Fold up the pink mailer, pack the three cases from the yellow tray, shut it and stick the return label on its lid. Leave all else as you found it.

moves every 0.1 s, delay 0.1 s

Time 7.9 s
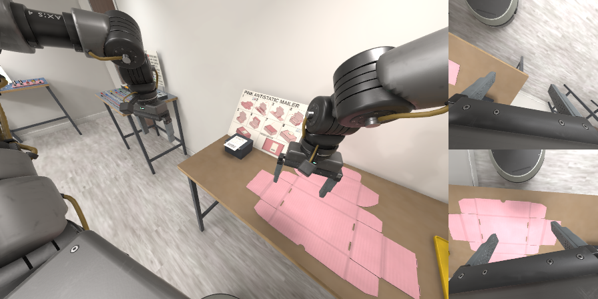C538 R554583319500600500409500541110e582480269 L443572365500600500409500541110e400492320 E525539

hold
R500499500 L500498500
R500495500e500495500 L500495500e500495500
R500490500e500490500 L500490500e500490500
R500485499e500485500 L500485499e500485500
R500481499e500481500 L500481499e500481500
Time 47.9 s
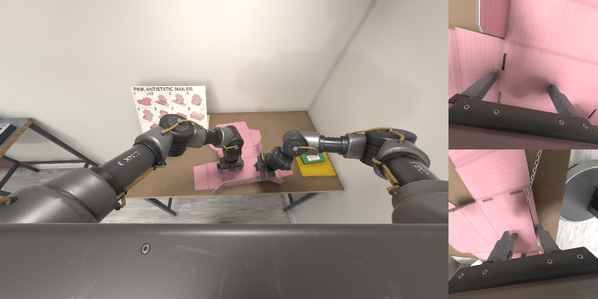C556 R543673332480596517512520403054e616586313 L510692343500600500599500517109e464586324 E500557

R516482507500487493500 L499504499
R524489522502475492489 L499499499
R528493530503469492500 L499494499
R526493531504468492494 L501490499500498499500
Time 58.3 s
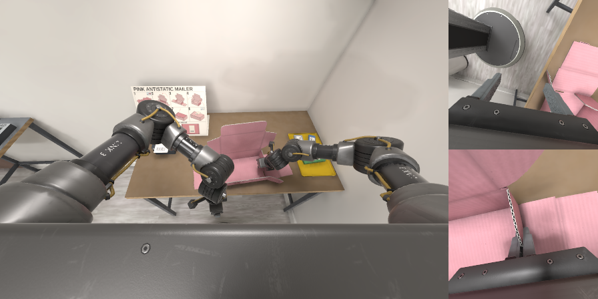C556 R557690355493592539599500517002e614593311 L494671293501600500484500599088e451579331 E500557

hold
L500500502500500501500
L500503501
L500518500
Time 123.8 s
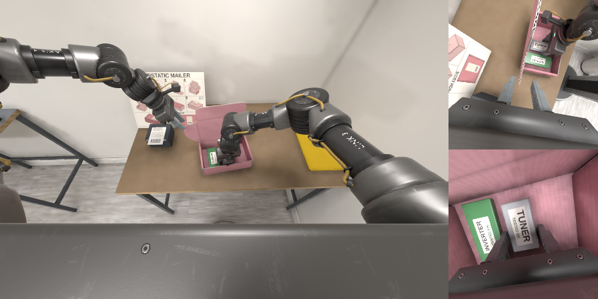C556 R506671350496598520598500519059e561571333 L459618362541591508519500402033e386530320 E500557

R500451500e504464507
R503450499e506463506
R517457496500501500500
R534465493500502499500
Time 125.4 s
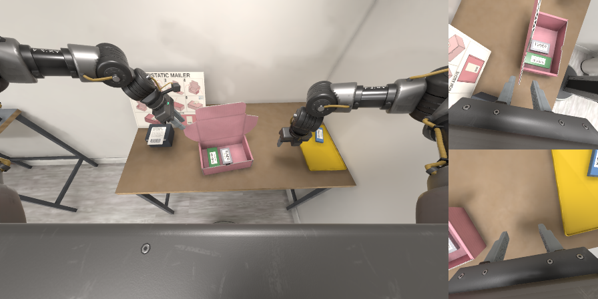C556 R578643356506598520600494498062e623548319 L458618362541591508519500402033e385529319 E500557

R561500530500509497500e514497489
R562500530500508497500e510496492
R562500530500508497500
R561499530501508497500
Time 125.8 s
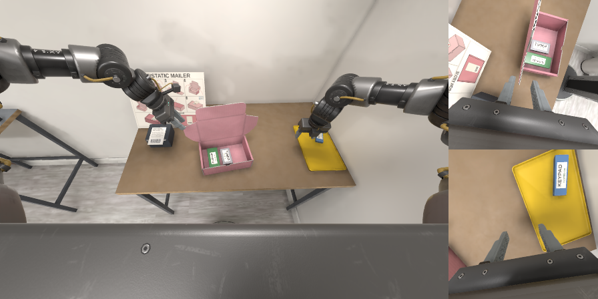C556 R604644368512598518599491487062e629547314 L459618362541591508519500402033e386530320 E500557

R561500530501509497500
R558503528500508498500
R544514522500506498500
R529525515501504498500
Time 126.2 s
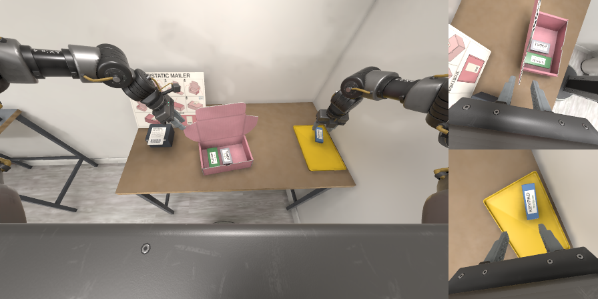C556 R628644380517597516596488475062e627549315 L458618362541591508519500402033e386530320 E500557

R515525509
R508517505500501499500
R503508502500501499500
R501504501
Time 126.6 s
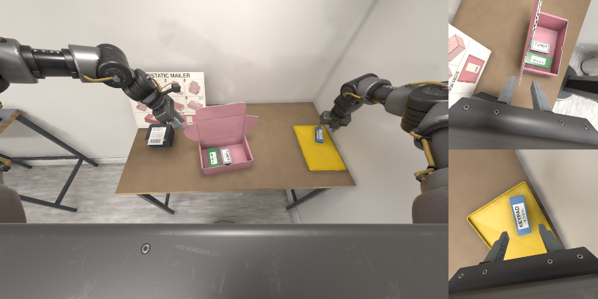C556 R637653384519597516595486472062e622557318 L458618362541591508519500402033e386530319 E500557

hold
hold
hold
R500512501
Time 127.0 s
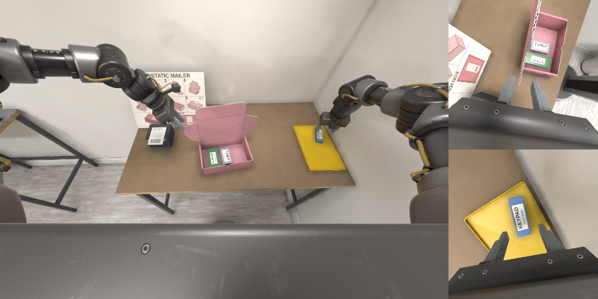C556 R638654384520597516595486471062e621558319 L459618362541591508519500402033e386530320 E500557

R501524502
R501529502
R500527502
R500525501
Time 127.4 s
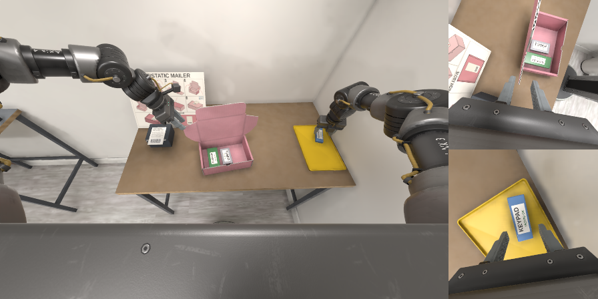C556 R638661385519597516595486471062e617564321 L459618362541591508519500402033e386530320 E500557

R500522500
R500513500
hold
R500502500500500500493
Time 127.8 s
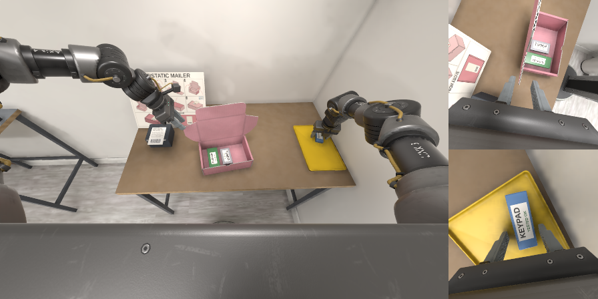C556 R638669385519597516595486471062e611572322 L459618362541591508519500402033e386530320 E500557

hold
hold
hold
hold
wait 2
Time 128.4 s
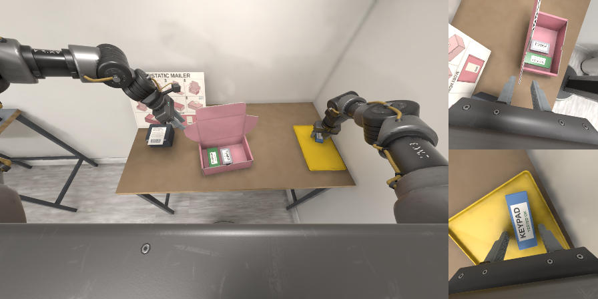C556 R638669386519597516595486471062e611572322 L459618362541591508519500402033e386530320 E500557

R501501499500500500493
hold
R501501500500500500493
hold
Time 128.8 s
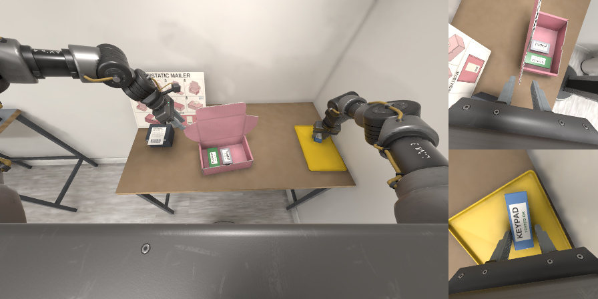C556 R638670385519597516595486471048e612572322 L459618362541591508519500402033e386530320 E500557

R500500500500500499493
hold
hold
hold
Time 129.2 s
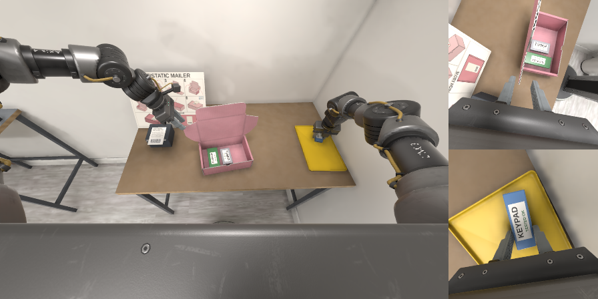C556 R638670385519597516595486471040e612572322 L459618362541591508519500402033e386530320 E500557

R500500500500500500493
R500500500500500500504
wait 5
R500476500
R499452499
R495437497
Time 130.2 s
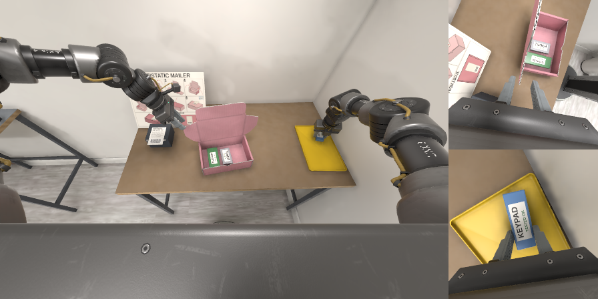C556 R638664385520597516595485471040e613569321 L459618362541591508519500402033e386530319 E500557

R488442492e525454490
R471456483e522461488
R454474473499499501500
R443489467499498501500
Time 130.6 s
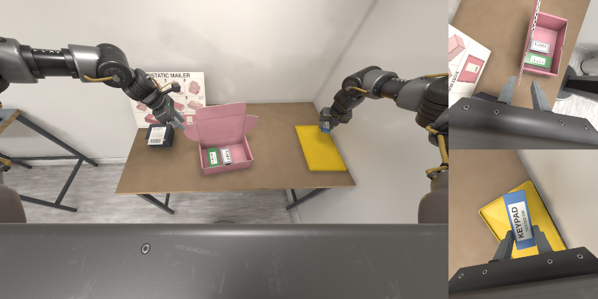C556 R630644381520597517595486471040e625550317 L459618362541591508519500402033e386530320 E500557

R440496466500498501500
R440500465500498501500
R439501465
R439502465499498501500
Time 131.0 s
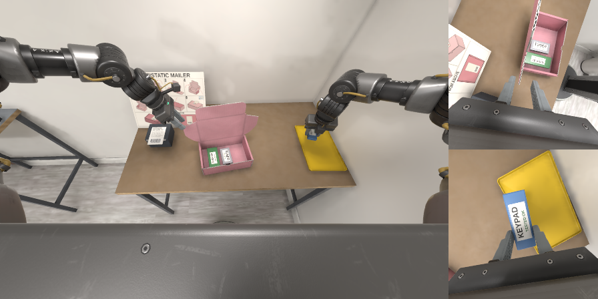C556 R606642367518597517596487473040e629547314 L458618362541591508519500402033e386529320 E500557

R439502466e478501517
R437502466499498501500e469493522 Le500498500
R437501468500497501500e461491526
R436501473500495502500e456495527
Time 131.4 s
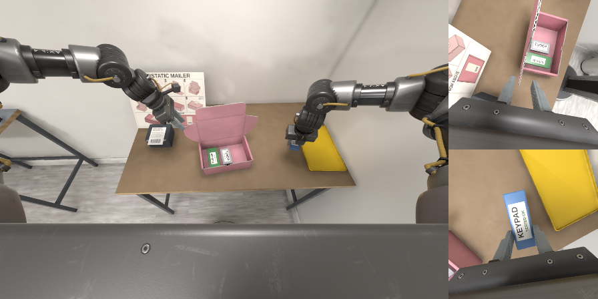C556 R582643353517597517596488476040e620547320 L458618362541591508519500402033e386530320 E500557

R433501479499492502500e448493526
R431502488499489503500e445495524
R429501496500486504500e448499519
R430501505500483506500e455503514
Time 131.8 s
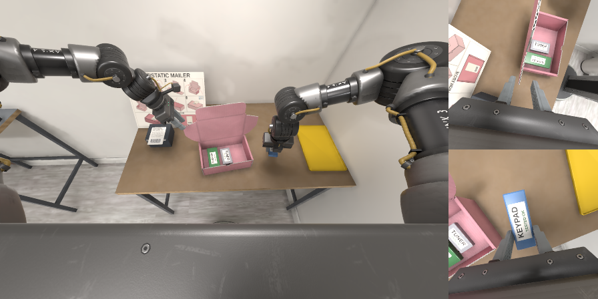C556 R554643346512598519599490488040e600544330 L459618362541591508519500402033e386529320 E500557

R433502510500482506500
R442506511500484505500
R456512508501488504500e476520504
R470512507501491503500e486518502
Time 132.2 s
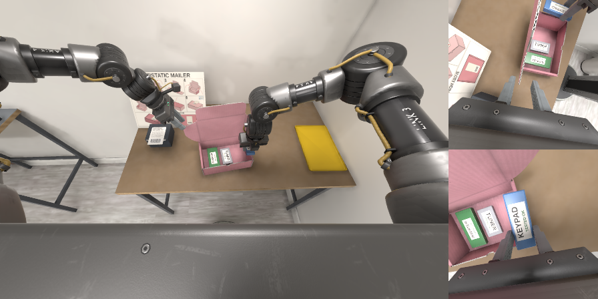C556 R529645350501598520599497511040e583546335 L459618362541591508519500402033e386529320 E500557

R482508504500494502500e492510501
R491504502
R496502500500499501500
R499501500
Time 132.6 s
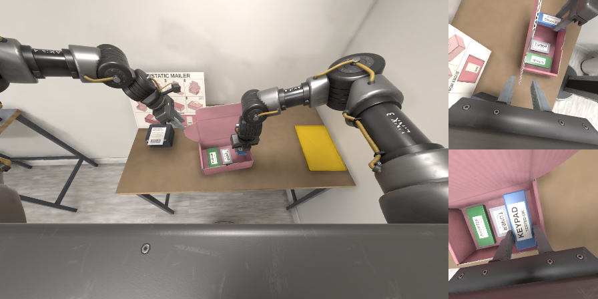C556 R522649351497598520598500518040e578552336 L459618362541591508519500402033e386530320 E500557

hold
hold
hold
hold
R500514498
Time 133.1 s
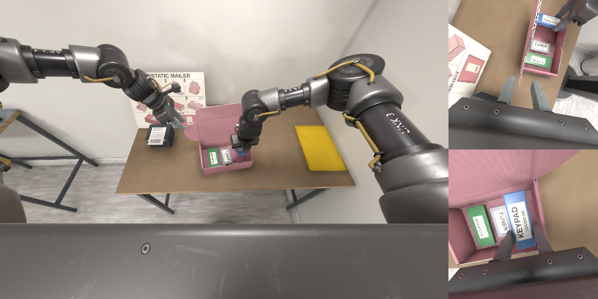C556 R522649351496598520598500518040e578552336 L459618362541591508519500402033e386530320 E500557

R500528498
R500538498
R500538500
R501535499
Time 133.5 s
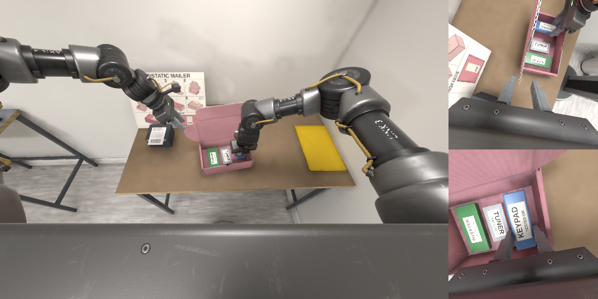C556 R522658351497598520598500518040e577559335 L459618362541591508519500402033e386530320 E500557

R500527499
R497517499
R494511499
R495505499
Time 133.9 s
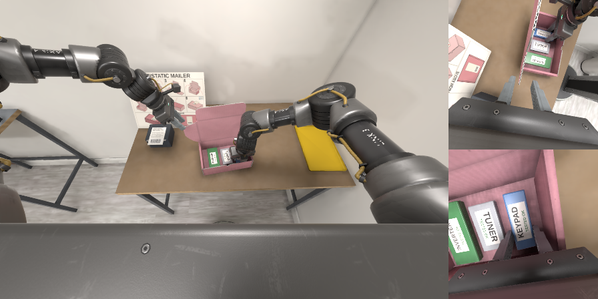C556 R521670351497598520598500518040e575568334 L458618362541591508519500402033e386530320 E500557

hold
hold
hold
R500502499500500501510 L500500502
R501502499500500501508 L500500504
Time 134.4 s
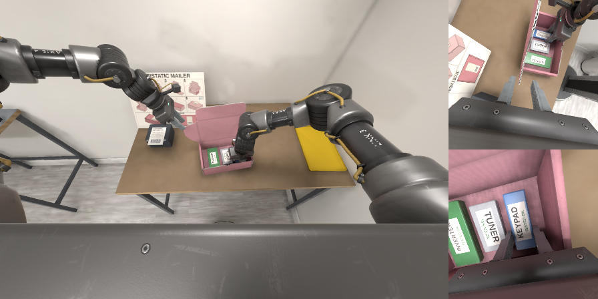C556 R520671351497598520598499518039e574569334 L459618362541591508519500402033e386530320 E500557

hold
R501497501 L500499502
R501480501
R501461500e504469506
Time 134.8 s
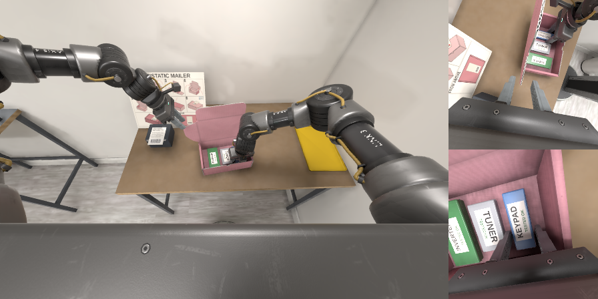C556 R521671350496598520598500518047e575569333 L458618363541591508519500402033e386530320 E500557

R500450500
R501449500499502500497 L500500500
R505451502496509502500
R511456504493517504500
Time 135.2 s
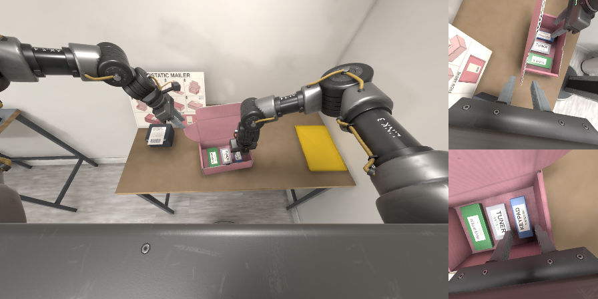C556 R521653351496598520598501518047e577555336 L458618364541591508519500402033e386529320 E500557

R515464506490525506500
R517473507488529507497
R518479507487531508500
R517480507488531508500
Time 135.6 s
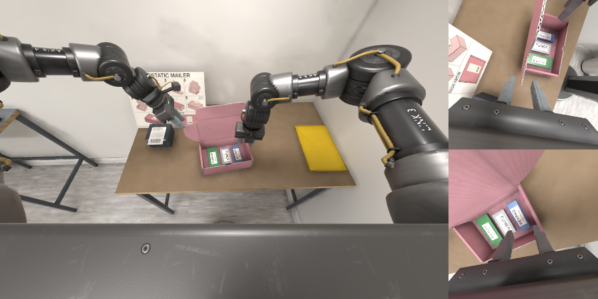C556 R526638353493599510599508486041e586546335 L458618364541591508519500402033e386529320 E500557

R517480507488531508500
R517480508488531508496e527495492
R517480508487532509500
R516480508488531509500
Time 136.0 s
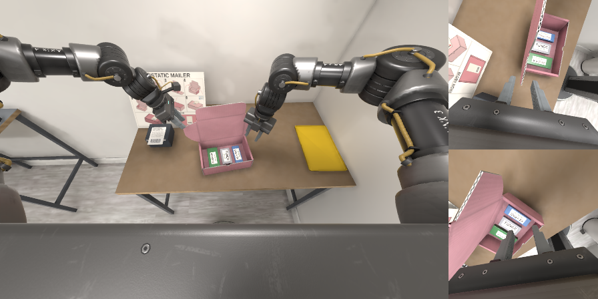C556 R533629356483599498581513443037e598545331 L458618364541591508519500402033e386529320 E500557

R517481509488531508500
R516481512488531508496
R514481518488531508500
R510483526488529508500
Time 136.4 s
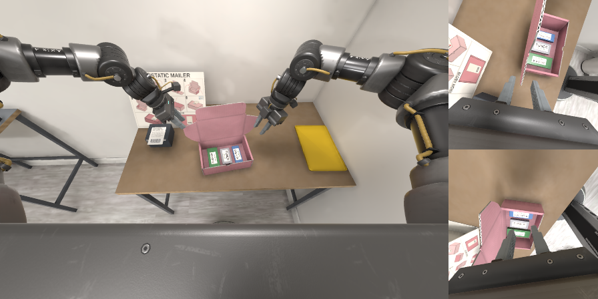C556 R540621360469595492547508412033e608545327 L458618364541591508519500402033e386529320 E500557

R502491535492519505500
R495499540496509502500
R492502534499503501500
R494502522
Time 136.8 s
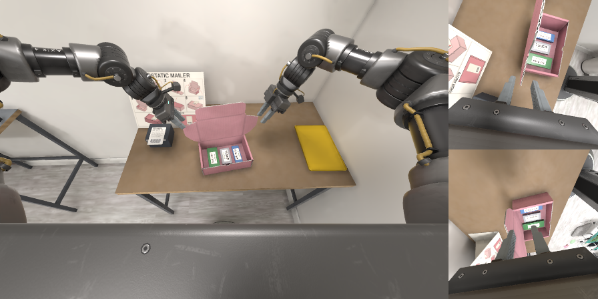C556 R541617373459591491519499402033e604545329 L458618364541591508519500402033e386529320 E500557

R498501511
R500500504501500500500
hold
hold
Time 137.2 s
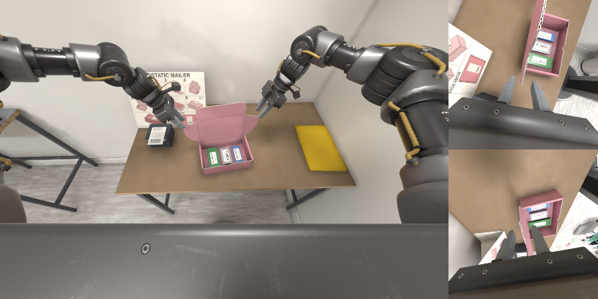C556 R540618379459591491519499402033e598545331 L459618364541591508519500402033e387529320 E500557

hold
hold
hold
hold
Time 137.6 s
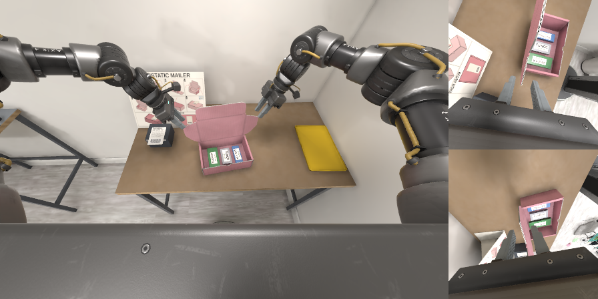C556 R540618379458591492518500402033e598545331 L459618364541591508519500402033e387529320 E500557

L501499500
hold
hold
L500500500
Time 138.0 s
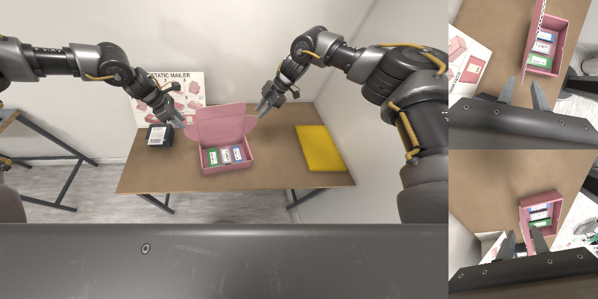C556 R540618379458591492518500402033e598545331 L459618364541591508519500402033e386529320 E500557

hold
R499502500500500500497 L502503500500500500497
R493517499501500500500 L509518501501500500500
R486533499503499500500 L516533502502499500500
R483538499502499500497 L517537503502499500497
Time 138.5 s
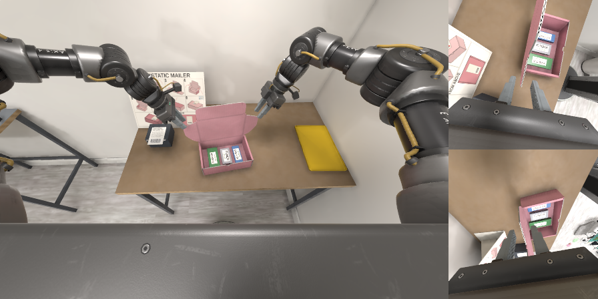C556 R539620379458591492518500402030e598547332 L460620364541591508519500402030e388531321 E500557

R486530499 L514530504
R492517498500501500497 L507517502501500500497
R497506498
R499499499501500501497 L500499499500500500497
